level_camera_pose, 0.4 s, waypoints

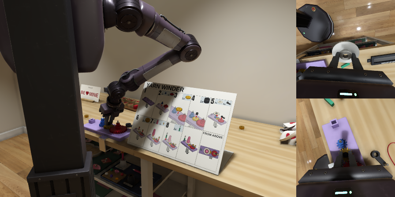R -208 426 1039, -30 88 36, 78 0 63, 17. L -514 349 1105, 0 100 0, -65 0 76, 38. Base. Camera 482, 0 28 96, 100 2 0
R448606510470588536578500563017 L371587526500600500435500576038 B500500500

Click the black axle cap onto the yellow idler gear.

R448607510470588536577500563008 L371587526500600500435500576028
